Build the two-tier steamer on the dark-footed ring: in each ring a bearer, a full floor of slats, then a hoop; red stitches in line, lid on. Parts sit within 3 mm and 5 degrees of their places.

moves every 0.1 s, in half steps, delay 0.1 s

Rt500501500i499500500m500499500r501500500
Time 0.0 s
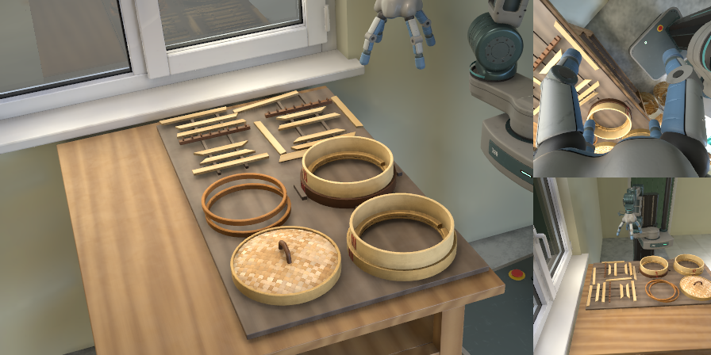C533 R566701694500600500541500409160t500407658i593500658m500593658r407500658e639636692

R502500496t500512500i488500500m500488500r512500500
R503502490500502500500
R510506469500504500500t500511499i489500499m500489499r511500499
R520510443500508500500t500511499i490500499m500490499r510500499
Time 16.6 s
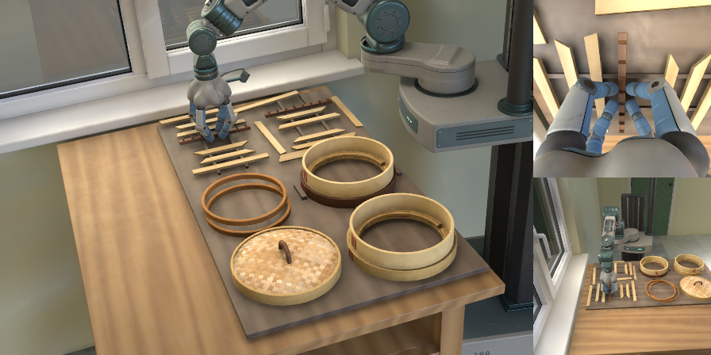C533 R449751700500600500453500412024t500479658i521500658m500521658r478500658e509647710

Rt500501500i499500500m500499500r501500500
Rt500503498i495500497m500495497r505500497
Rt500506497i490500495m500490495r510500495
Rt500506497
Rm500492496r508500496
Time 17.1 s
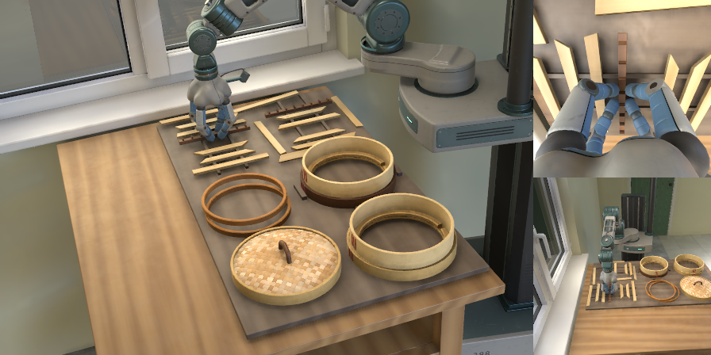C533 R449751700500600500453500412019t500481657i519500657m500519657r481500657e509647710

Ri492500496
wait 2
R500494500
R503482497
R518458489498500501500
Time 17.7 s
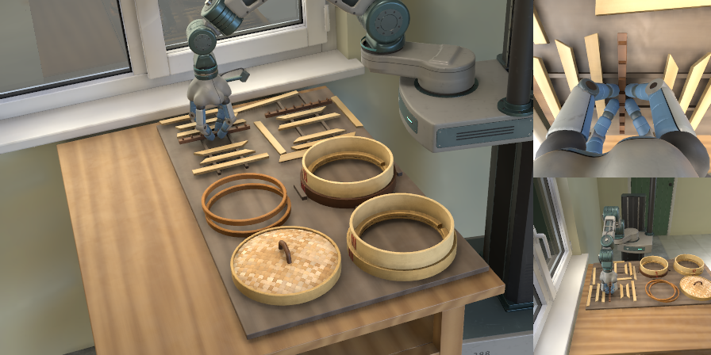C533 R449750700500600500453500412018t500481657i519500657m500519657r481500657e509647710

R534436474496500499500
R560424455493500498500e562450506
R583426438488500495500
R599444428486500495500
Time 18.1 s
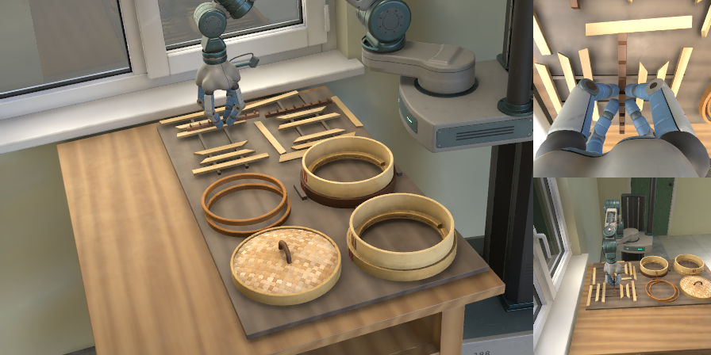C533 R458737693501600496453497412018t500481657i519500657m500519657r481500657e517639710

R607468422486500493500
R610488417486500493500
R611496419484500494500
R611500419484498494500
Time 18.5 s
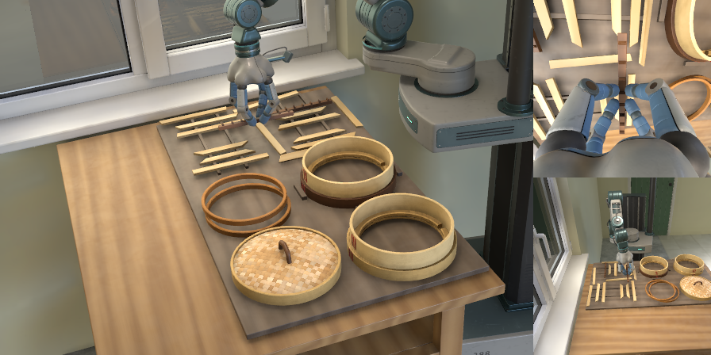C533 R481731676503599486453489412018t500481657i519500657m500519657r481500657e533629710

R612500416483498492500
R612502416483500492500
R610502417486500493500
R611500419486498493500
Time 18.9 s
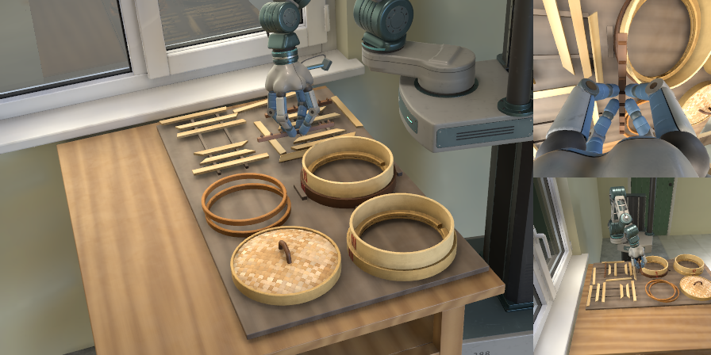C533 R504731658507597475453482414018t500481657i519500657m500519657r481500657e543625709

R607500420484498494500
R592508432486500495500
R574514445488500495500
R546518465
